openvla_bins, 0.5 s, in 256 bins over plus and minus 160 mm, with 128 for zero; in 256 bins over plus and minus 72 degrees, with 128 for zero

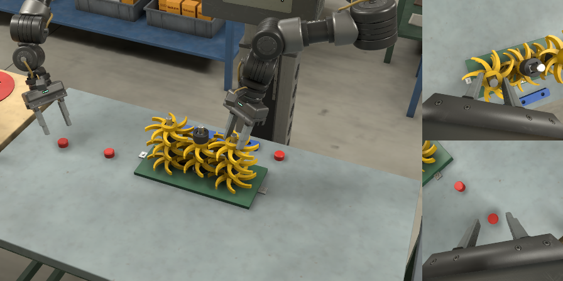R -444 -41 1601, 30 92 26, -79 40 -47, 57. L 60 -2 1429, -28 85 45, -62 -52 59, 40. Base. Camera 1932, 1 -76 -65

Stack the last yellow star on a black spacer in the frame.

128 128 128 128 128 128 133 128 129 129 128 129 129 133 128 128 128
